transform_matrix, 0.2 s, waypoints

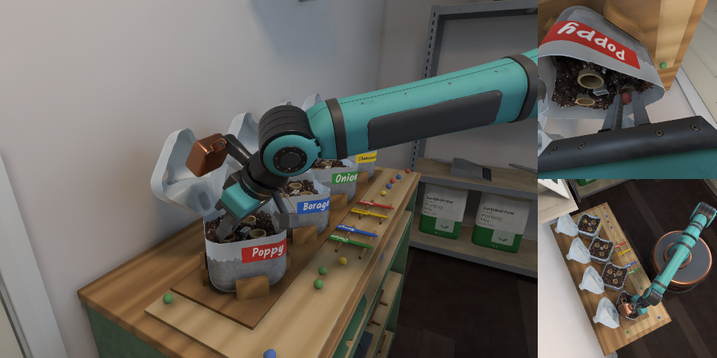R 591 513 133, 54 18 -82, -33 95 0, 17. Camera 124 787 436, 73 -59 -36, -64 -77 -2
matrix: -0.774 -0.327 0.543 0.591 -0.269 0.945 0.185 0.513 -0.574 -0.004 -0.819 0.133; gripper: 0.017

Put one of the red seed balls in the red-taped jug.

matrix: -0.774 -0.327 0.542 0.591 -0.270 0.945 0.184 0.513 -0.573 -0.004 -0.820 0.133; gripper: 0.029
